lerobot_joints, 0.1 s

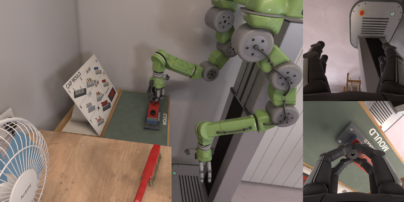R joints -14 -36 54 93 123 144 5, 358 -127 888, 0 0 -100, -67 75 0, 0, tips 19 -9 145, 18 6 146, -18 6 146, -18 -7 146. L joints -8 -57 22 101 154 91 -110, 98 190 695, -17 0 -99, 0 -100 0, 126, tips 18 74 147, 18 -74 147, -18 -74 147, -18 74 147. Torso joints 762. Base. Camera 438 908 1520, -5 -85 -53, -100 0 10
{"right_j1.pos": -14.0, "right_j2.pos": -36.0, "right_j3.pos": 54.0, "right_j4.pos": 93.0, "right_j5.pos": 123.3, "right_j6.pos": 143.7, "right_j7.pos": 5.5, "right_grip.pos": 0, "right_thumb_x.pos": 19.3, "right_thumb_y.pos": -8.5, "right_thumb_z.pos": 145.1, "right_index_x.pos": 18.4, "right_index_y.pos": 5.9, "right_index_z.pos": 145.6, "right_middle_x.pos": -18.4, "right_middle_y.pos": 6.1, "right_middle_z.pos": 145.8, "right_ring_x.pos": -18.4, "right_ring_y.pos": -6.5, "right_ring_z.pos": 145.7, "left_j1.pos": -8.0, "left_j2.pos": -56.5, "left_j3.pos": 22.3, "left_j4.pos": 101.0, "left_j5.pos": 154.1, "left_j6.pos": 91.3, "left_j7.pos": -109.6, "left_grip.pos": 100, "left_thumb_x.pos": 18.4, "left_thumb_y.pos": 74.0, "left_thumb_z.pos": 146.6, "left_index_x.pos": 18.4, "left_index_y.pos": -74.1, "left_index_z.pos": 146.5, "left_middle_x.pos": -18.4, "left_middle_y.pos": -74.1, "left_middle_z.pos": 146.5, "left_ring_x.pos": -18.4, "left_ring_y.pos": 74.1, "left_ring_z.pos": 146.5, "t1.pos": 762.3, "forward.pos": 0.0, "left.pos": 0.0, "turn_left.pos": 0.0}

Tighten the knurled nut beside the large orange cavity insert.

{"right_j1.pos": -13.7, "right_j2.pos": -31.9, "right_j3.pos": 46.6, "right_j4.pos": 97.6, "right_j5.pos": 120.7, "right_j6.pos": 146.8, "right_j7.pos": 32.6, "right_grip.pos": 0, "right_thumb_x.pos": 18.5, "right_thumb_y.pos": -0.6, "right_thumb_z.pos": 141.3, "right_index_x.pos": 18.4, "right_index_y.pos": -9.1, "right_index_z.pos": 138.1, "right_middle_x.pos": -18.4, "right_middle_y.pos": -7.7, "right_middle_z.pos": 138.6, "right_ring_x.pos": -18.4, "right_ring_y.pos": 7.8, "right_ring_z.pos": 138.5, "left_j1.pos": -8.3, "left_j2.pos": -57.3, "left_j3.pos": 24.5, "left_j4.pos": 98.4, "left_j5.pos": 154.8, "left_j6.pos": 89.8, "left_j7.pos": -108.7, "left_grip.pos": 100, "left_thumb_x.pos": 18.4, "left_thumb_y.pos": 74.0, "left_thumb_z.pos": 146.6, "left_index_x.pos": 18.4, "left_index_y.pos": -74.1, "left_index_z.pos": 146.5, "left_middle_x.pos": -18.4, "left_middle_y.pos": -74.1, "left_middle_z.pos": 146.5, "left_ring_x.pos": -18.4, "left_ring_y.pos": 74.1, "left_ring_z.pos": 146.5, "t1.pos": 767.7, "forward.pos": 0.1, "left.pos": -0.2, "turn_left.pos": 0.0}
